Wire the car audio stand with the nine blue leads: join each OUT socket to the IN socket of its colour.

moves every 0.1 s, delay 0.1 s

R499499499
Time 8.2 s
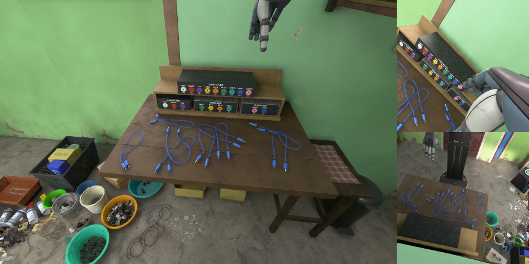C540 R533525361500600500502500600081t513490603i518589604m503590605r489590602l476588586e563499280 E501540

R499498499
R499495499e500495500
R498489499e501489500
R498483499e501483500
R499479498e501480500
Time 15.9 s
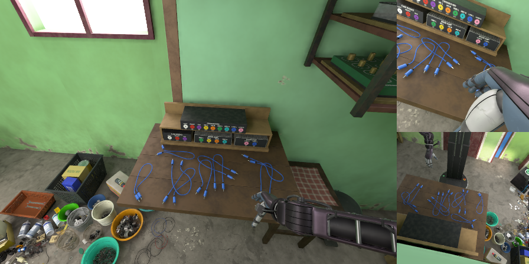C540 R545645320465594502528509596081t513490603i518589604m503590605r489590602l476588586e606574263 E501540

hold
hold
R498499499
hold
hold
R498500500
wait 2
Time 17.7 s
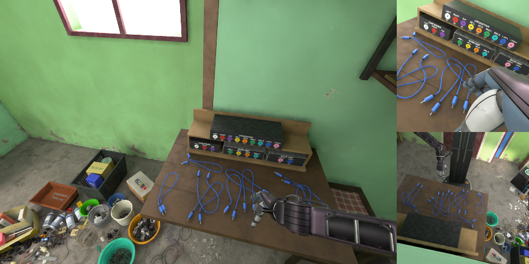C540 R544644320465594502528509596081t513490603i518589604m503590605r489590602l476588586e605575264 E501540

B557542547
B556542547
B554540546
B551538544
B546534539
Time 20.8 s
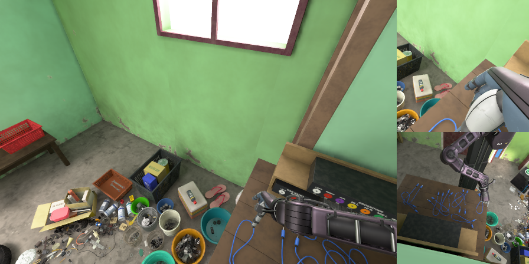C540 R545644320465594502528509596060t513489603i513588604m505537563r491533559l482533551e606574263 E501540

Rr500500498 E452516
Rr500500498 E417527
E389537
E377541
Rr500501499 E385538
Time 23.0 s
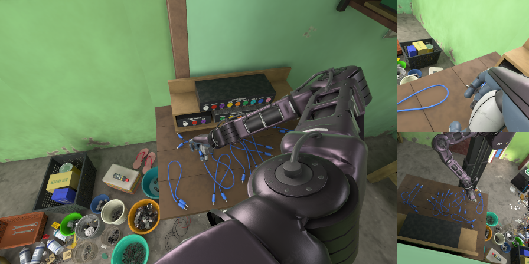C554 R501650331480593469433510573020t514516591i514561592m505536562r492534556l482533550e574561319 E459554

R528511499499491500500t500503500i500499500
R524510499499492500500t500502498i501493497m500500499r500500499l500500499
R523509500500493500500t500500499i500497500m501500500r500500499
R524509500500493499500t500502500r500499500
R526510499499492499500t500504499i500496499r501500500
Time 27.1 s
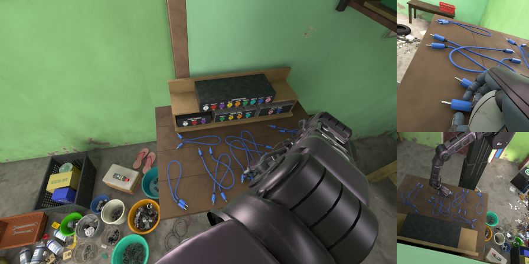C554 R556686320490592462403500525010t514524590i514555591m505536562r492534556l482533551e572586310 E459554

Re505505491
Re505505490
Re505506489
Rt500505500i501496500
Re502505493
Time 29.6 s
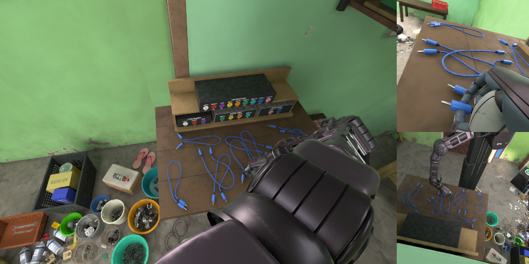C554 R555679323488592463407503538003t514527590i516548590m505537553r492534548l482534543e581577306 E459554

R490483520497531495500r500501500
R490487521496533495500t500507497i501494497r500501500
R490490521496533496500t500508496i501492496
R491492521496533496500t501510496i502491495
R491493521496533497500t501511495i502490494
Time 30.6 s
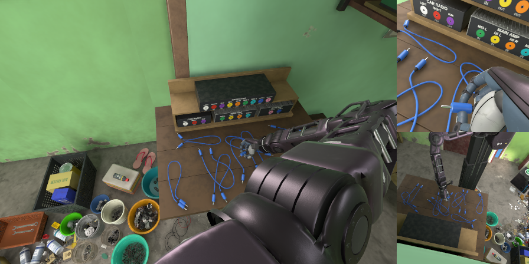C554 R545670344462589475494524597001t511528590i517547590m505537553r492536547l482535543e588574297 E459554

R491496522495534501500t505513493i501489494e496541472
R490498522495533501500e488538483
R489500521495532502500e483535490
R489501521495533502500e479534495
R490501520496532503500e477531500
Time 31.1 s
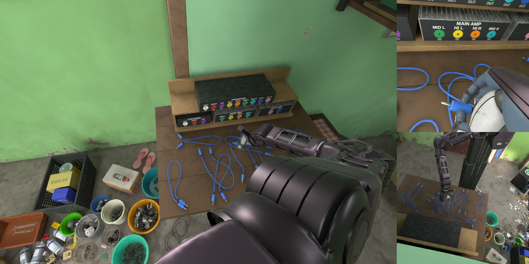C554 R541669356450586493547534581001t514528590i516547591m505537553r492536547l482535543e582594288 E459554

R490502520496532503500e474528503
R490503520496533504500e471526506
R489503521497533505500
R488504522498533505500
R488506523498532505500
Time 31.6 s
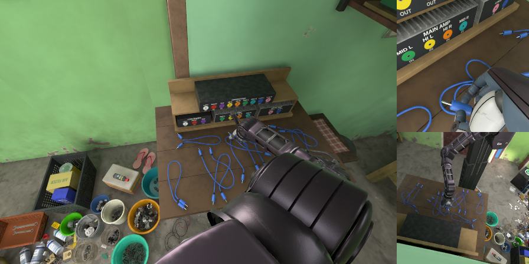C554 R536670368446582518580544540001t514528590i516547591m505537553r492536547l482535543e567607292 E459554

R488509525498528505500
R489513531499520504500
R491515534500510501500
R494511530
R496504522
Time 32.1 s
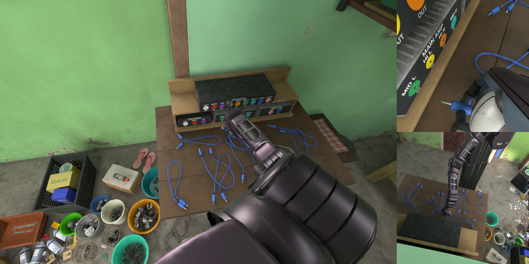C554 R531676383450580534586550509001t514528590i516547591m505537553r492536547l482535543e548610304 E459554

R498500511501500500500
Rt502511495i502490495
Rt501507498i501494498
Rt501506498i501495498
hold
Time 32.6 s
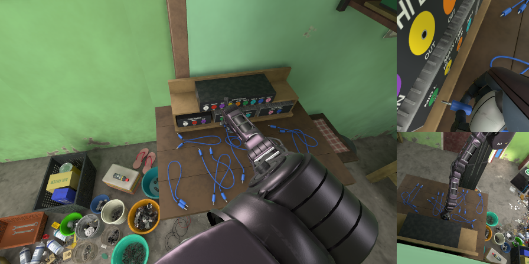C554 R531676388450580535586550509002t514528590i515547592m505537553r492536547l482535543e545609307 E459554

hold
Rt501506498i501495497
Rt501505498
R500500499i501496498l500500501
Rt501504498m500500501r500500501
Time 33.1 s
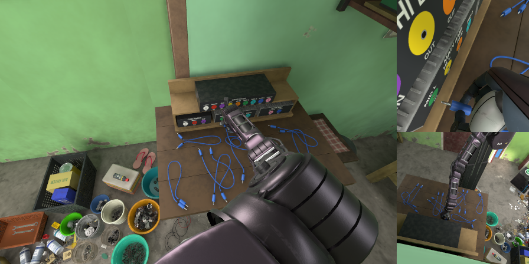C554 R531676388450580535586550509003t514528591i516548592m505537553r492536547l482535543e546609307 E459554

hold
Rm500500502l501500501
R499499499r500500501
hold
Rt500504499l500499501
Ri500497498m500500501
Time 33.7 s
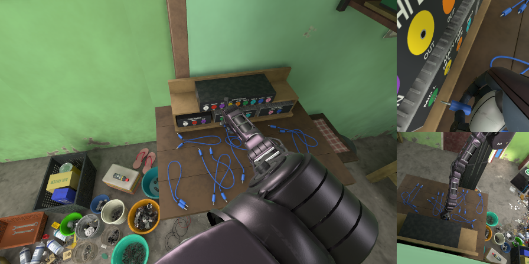C554 R531676388450580535586550509003t514527590i516548592m505537555r492536549l482535544e545609307 E459554

Rr500499501
Rt500506498i500495498
Rt501506497i501494497m500500499r500500499l500501499
Rm500500498
Rr500501498
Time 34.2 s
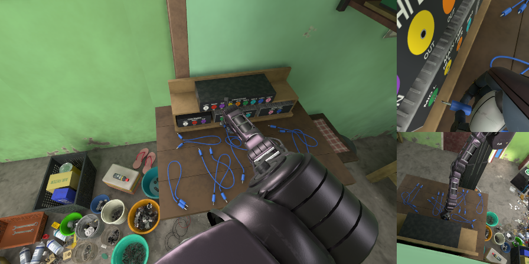C554 R531676388450580535586550509002t514528591i515548592m505537555r492535549l482534544e545609307 E459554

Rt500506498m500500498l500500499
hold
hold
R499503503504500501500
R499506507507500501500
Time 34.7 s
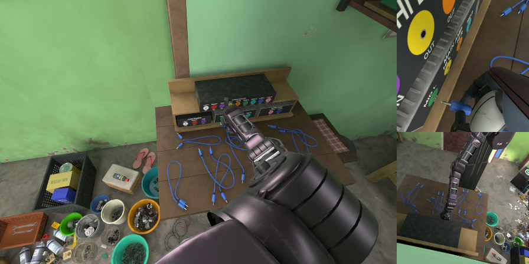C554 R531677388450579535586550510002t514528591i515548592m505537553r492536548l481535543e545609307 E459554

R498505507505500501500
R498501505
R499498502
R500497501
R500496500
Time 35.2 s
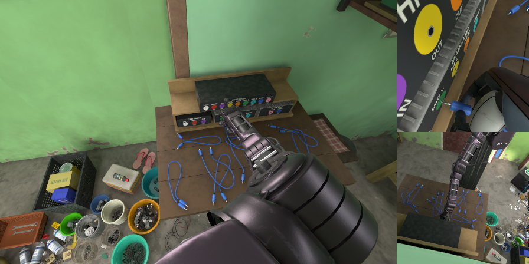C554 R530678391449577539586550513002t513528591i515548592m505537553r492536548l481535543e543609308 E459554

R499496500
R499498501i501493496r500501499
R499500502i501494497
R499500502
hold
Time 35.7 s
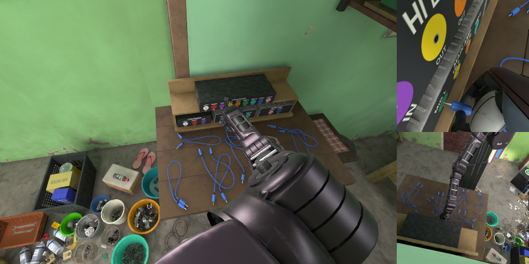C554 R530677392449577539586550513002t513528591i515548591m505537553r492537547l481535543e543608309 E459554

Rt502507497i502493496
Rt502508496i502492495
Rt502509496i502491495
Rt502510495i501490494
R499499500501501500500t502513493i501487492
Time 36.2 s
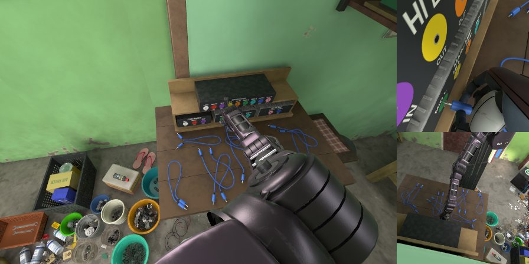C554 R530678392449577539586550513001t514529590i518548591m505537553r492537547l481535543e542608309 E459554

R497497501503504500500t503519489i501482487r500499500
R496496501505507500500t504520488i502481486
R496496501506508500500
R496496502506508501500t505520487i504481487
R495496506
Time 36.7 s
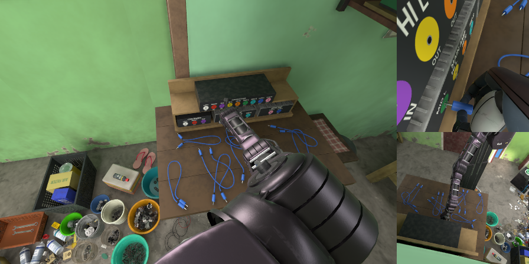C554 R530677393454573550587550507000t512530590i516548591m505537553r492536547l481535543e542610306 E459554

R496496509502502500500
R495496510
R495496510
hold
R496498508
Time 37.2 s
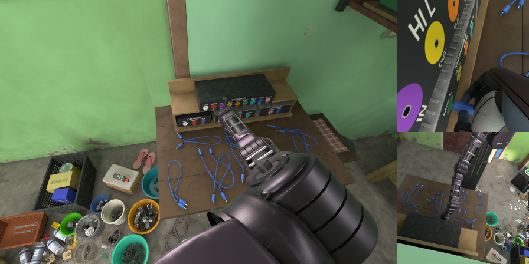C554 R529676396455573551587549505000t510530589i515548591m505537553r492536547l481535543e539609310 E459554

R498498504
R498498500
R499498500
hold
R498498501
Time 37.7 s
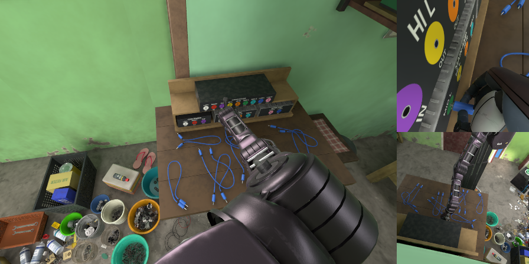C554 R529676394455573552587550506000t511530590i515548591m505537553r492536547l481535543e540610307 E459554

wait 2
Rt507523484i506477483
Rt507524483i506477482
R497497504
R496497507i506476481
R495497510
R495497513
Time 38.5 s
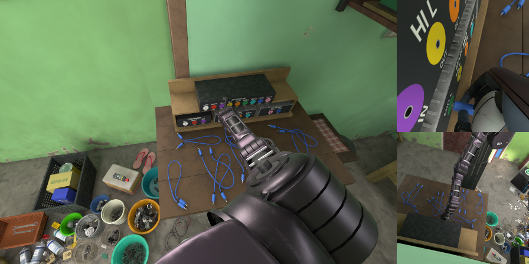C554 R529676396455573551587549505000t510531589i515548591m505537553r492536547l481535543e539609310 E459554

R495497513
R496498511
R497498505
R499498500
R499499500
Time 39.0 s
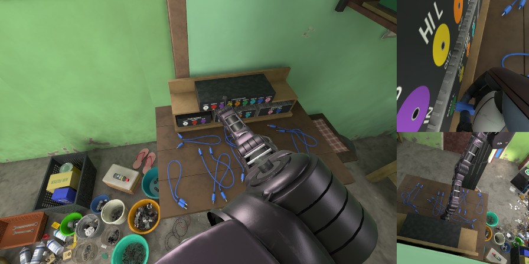C554 R529676396455573552587550506000t509531589i515548592m505537553r492536547l481535543e539609309 E459554

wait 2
Rt509523484i506477481
Rt508517490i504482488m500500502r500500501l501500501
Rt506504498i501496496m500499506r500499505l501499503
Rt504494501i499506499m500500507l500499504
Rt505492502i499508500m500500505
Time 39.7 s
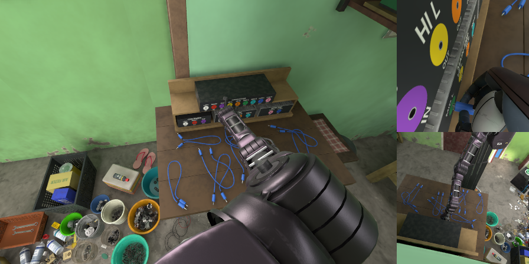C554 R529676395455573552587550506000t510530589i515548592m505537555r492535548l482534544e540609309 E459554

Rt504492501i499507500m500500505r500498505
Rt502496501m500500504l500500501
Rt500499500i500501500m500500505r500500503l501499503
Rt499501500i500499500m500501505
Rm500501506r499501501
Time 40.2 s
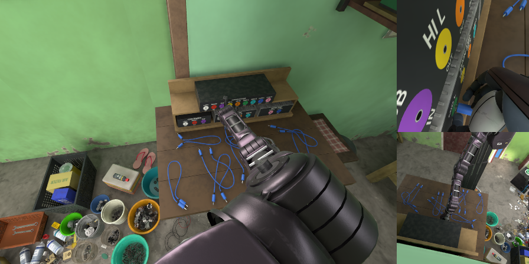C554 R529675396455572552587550506011t515523591i514557591m505536560r492533555l482533549e540609309 E459554

R499502498m500501506
R500504493503500500500m500501506e509504492
R500505488506501501500
R500505489
R499503494502500501500m499502504
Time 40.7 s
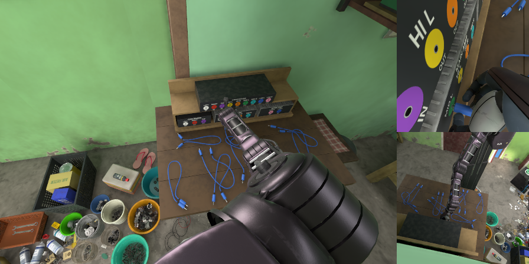C554 R530676393455570555586550508010t514523591i514556591m506536564r491534556l482533550e543611304 E459554

hold
hold
Rt500504500i500495501m500500499
Rm500500498
Ri501495500
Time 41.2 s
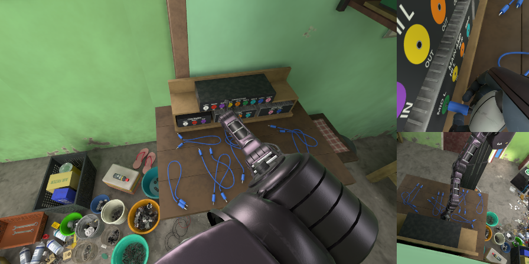C554 R530676393454569556586550509008t514525591i515554592m505537564r491534556l482533550e544611304 E459554

Rt500501500i501494500m500500499
Rt500497500i501494500
Ri500494500
Rt501503498i501495497m500499499
Rt502514494i503488492m500500497r500500498l500501498
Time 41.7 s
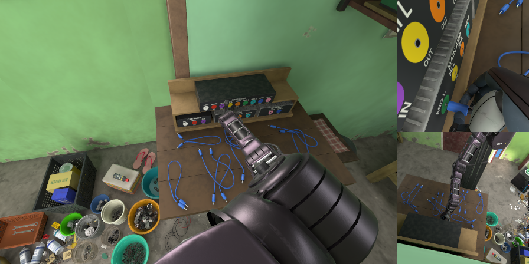C554 R530676393454569556586550509005t514524591i515547593m505537563r491534556l482533550e544611304 E459554

Rt502521489i504483486m500500497l501500498
Rt502520489i504483487m500500497r500500497l501500498
Rt502515493i503486491m500500497l501500498
Rt502514493r500500498
Rt501510495i502489494m500500497r500500498l500500498
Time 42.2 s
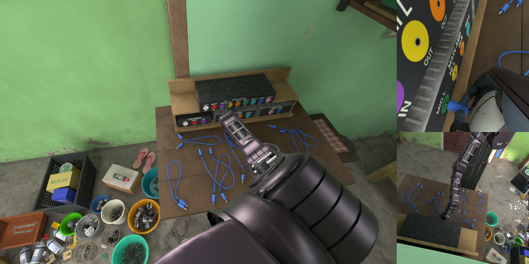C554 R530676393454569556586550509002t515528590i516547592m505537558r491534553l483533547e544612304 E459554

Rr500500498l500500498
Rm500500498r500500498
Rm500500498r500500498l500501498
hold
Rm500500498r500501498
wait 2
R498499500t501512494i502488492m500501499r500501499l500501499
R497499501501500500500i502487492
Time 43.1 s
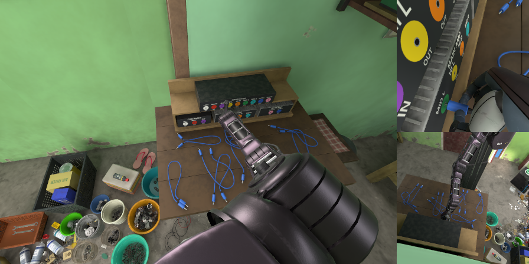C554 R530676393454569556586550509002t515528590i516547592m505537553r492534548l482534544e544612304 E459554

R496499503t501514493i502486491r500501499
R496498506t502516492i503484490r500501499
R495498509t503518490i504482487
R495498511t504520489i504480485
Rt505522487i505478483
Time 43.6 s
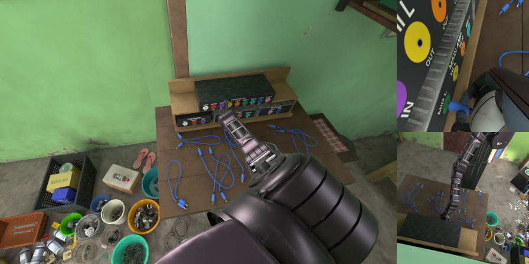C554 R529676395455569556586550508002t513528590i516547592m505538553r492536547l482535543e541611307 E459554

Rt506524485i506477481
R497500502
R498500498
R498501498t505524484
R498501498
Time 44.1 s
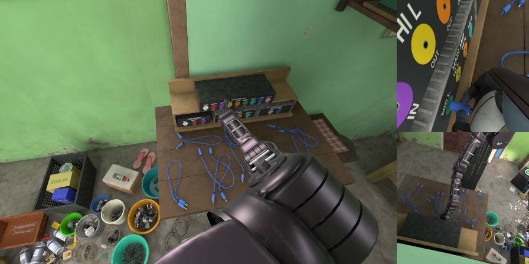C554 R529676394454569557586550509001t513529590i515547592m505538552r492536547l482535543e542611305 E459554

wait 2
R498500500t505524483i506476480
R498500501
R497500503
R496499505
R495499508
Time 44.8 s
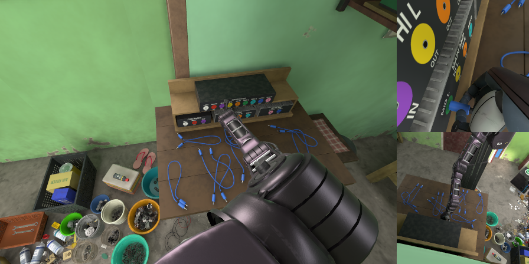C554 R529676395454569556586550509001t513529590i515547592m505538552r492536547l482535543e542611306 E459554

R495499511
R495499511
R496500509
R497500504
R499501499
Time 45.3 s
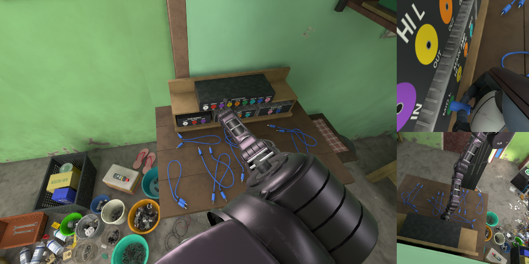C554 R529676396454569556586550508001t512529590i515548592m505538552r492536547l482535543e541610308 E459554

R499501499
hold
hold
Ri506475479
Rt504518489i504482486m500499502r500500501l500500501
Rt502505497i501496495m500498506r500499503l500499503
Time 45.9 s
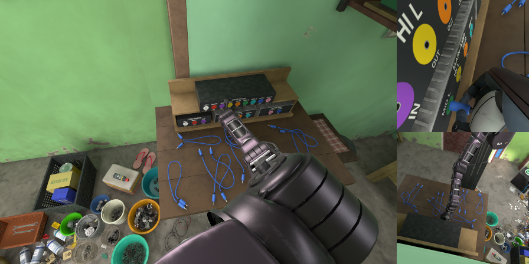C554 R529676395454569556586550509001t513529590i515547592m505538553r492536547l482535543e542611306 E459554

Rt501495501i499507499m500499506r500498507l501497505
R498500500t501494502i499509500m500500505r500499505l501498506
Rt501494502i499509501m500500503
Rt500497500i499504500m500500503r500500503
Rm500500504r500500504
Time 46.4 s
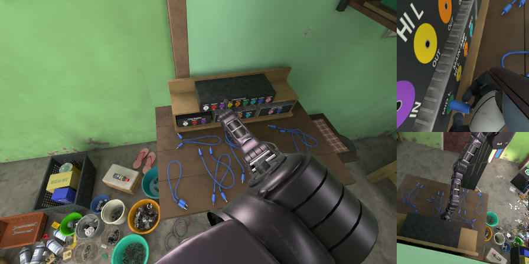C554 R529676395454569556586550509011t514523591i514557592m505536558r492534553l482533549e542611305 E459554

Rt500500499i500499500r500500504
Rm500501505r500500504
Rm500501505
Rm500501505
R500501498m499502505r499500501
R505493491500499500500m499502505
R509485482500496499500
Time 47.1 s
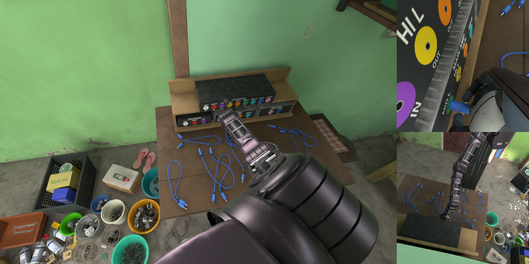C554 R530675393454569556586550509011t514523590i514556592m505537564r491533558l482533550e545612304 E459554

R507479470501491498500m500501500r500500499
R498479460501486496500m500500499e541499470
R476486464501483491500i500499500m500500498r501500498e522501480
R454495473502483486500e496506493
R441501482503484484500m500499498
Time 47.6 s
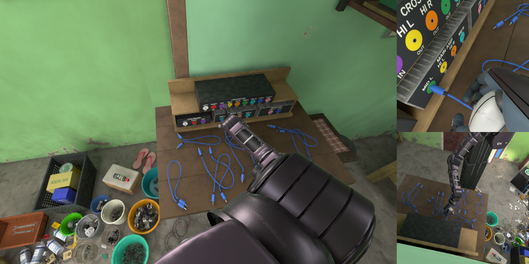C554 R522667378451574546587539530011t514523590i514556592m505537564r492533556l482533550e556613293 E459554

R437503486504485483500
R437505487505486483500
R439506486506487484500
R444509486506488486500e461508502
R450513487506489488500e463505502
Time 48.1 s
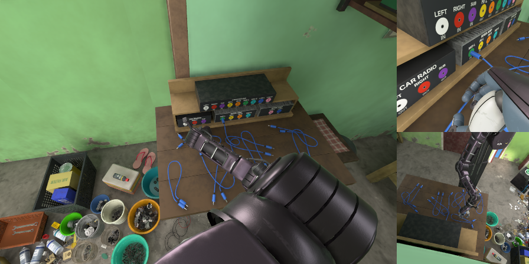C554 R493670371463583543584510553011t514523590i514555592m505536562r492533556l482533550e537619294 E459554

R464519491505492491500
R477521494503495495500
R490514496501497498500
R497505498
R500500499500500500500
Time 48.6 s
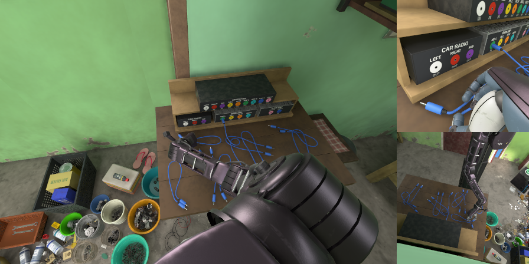C554 R482678368467584543580500560011t514523590i514555592m505536562r492533556l482533550e527620293 E459554

hold
hold
R494501508497500497500
R488503516493499494500
R485505520491498493500
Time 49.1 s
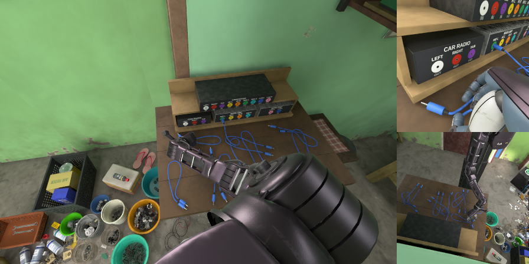C554 R480678372470587540580499561011t514523590i514555592m505536562r492533556l482533550e522619297 E459554

R486508517492498494500
R491511511495499496500
R496513503
R500513500
R500511499
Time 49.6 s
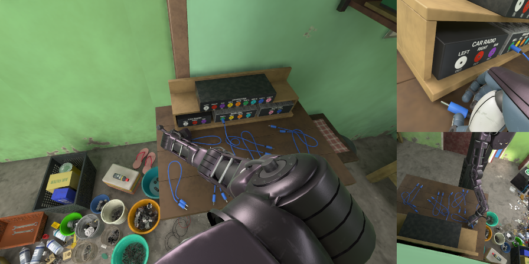C554 R477684376475591532578500562011t514523590i514555592m505536562r492533556l482533550e511614302 E459554

R500506499
hold
hold
Rt500504501i500495501
hold
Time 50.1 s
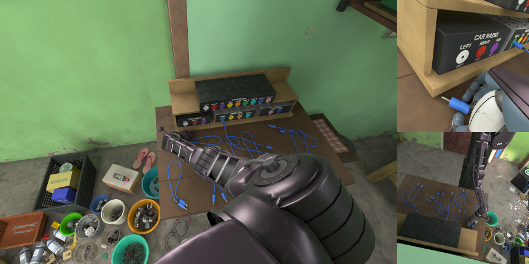C554 R477686376475591532578500562009t515523590i515554591m505536562r492533556l482533550e508613303 E459554

hold
Rt500503500i501495500
Ri501495500
Rt499502500i500497500
Rt500503498i501495497r500501499
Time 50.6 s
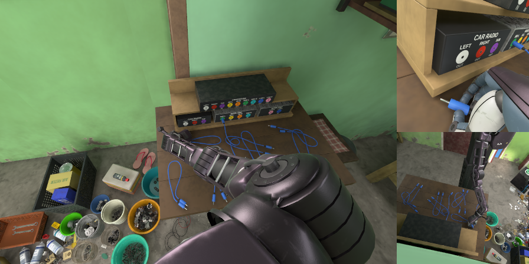C554 R477686377475591532578500562003t515527591i515549592m505536562r492533556l482533550e508613303 E459554

Rt501509495i502490494m500500498r500500497l500500498
Rt501513493i503486492m500500497
Rr500500497l501500498
Rm500500497l501500498
Rt501513494r500500498
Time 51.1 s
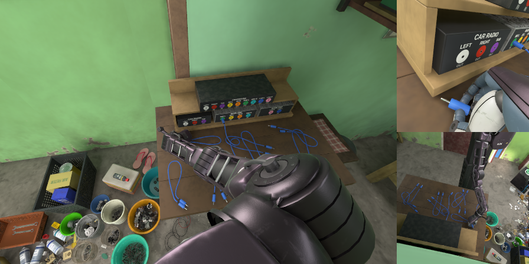C554 R477686376475591532578500562001t515528590i516547591m505536558r492534552l483533547e508613303 E459554

Rm500500497r500500498l500500498
hold
Rm500500497r499500498l500500498
hold
R500499499m500500498r500500498l500501498
R502492499499501500500
R505483499499503501500t501511495i502489494m500501499r500501498
R516474499498506503500t501507497i502492496m500501499l500501499
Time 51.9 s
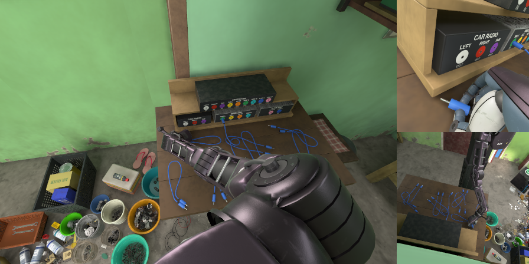C554 R477684376475592532579500561001t515528590i515547591m505536554r492533549l482534544e511614302 E459554

R527470498497510505500t500506498i501493497
R540473498496515507500t500508497i500492496m500501499r500501499e541505498
R548478499495518509500t501509496i501491495l500501500
R553484499495519510500t501511495i502489493r500501500
R555488499495518511500t502512494i502488492r499501500
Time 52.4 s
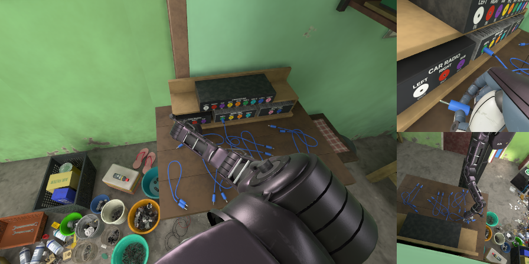C554 R495671376472590532590514541002t514528590i518547592m505538553r492535547l482535543e531616300 E459554

R557491498495516512500t502511495i498490494
R557494499496514512500t502506498i499494497r500501499
R558498499497511512500e541493491
R558502499497508512500t502506497
R558505501498507512500t502507497
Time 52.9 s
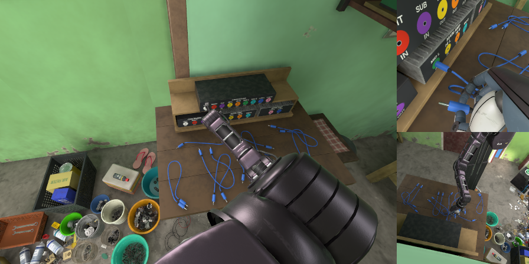C554 R521668375462586534592534518002t514528591i517547592m505538552r492536547l482535543e547615296 E459554

R555509505498506512500
R538515517499504509500
R518519528499502505500
R502514531t501509496i501492495
R495507525t502510495i502491494
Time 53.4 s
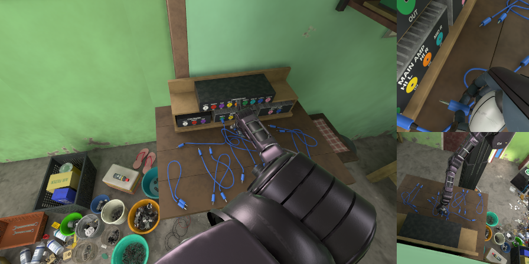C554 R542674382450579535586550509003t514527591i516547592m505538552r492536547l482535543e554611299 E459554

R495502514t502511495i502490494
R498500504t502512494i501489493
Rt502508496i497493496
Rt502507497i499494497
hold
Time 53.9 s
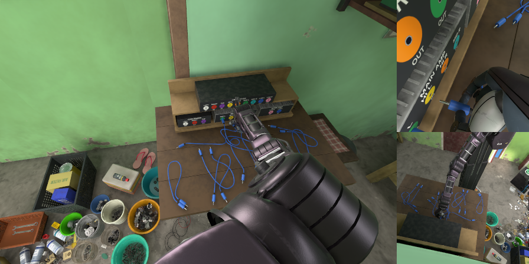C554 R542676389450580534586550509002t515528590i516547592m505538552r492536547l482535543e548608306 E459554

hold
R498502505505500501500t501507497
R498504510508500501500
R498503510506500501500
R498500506
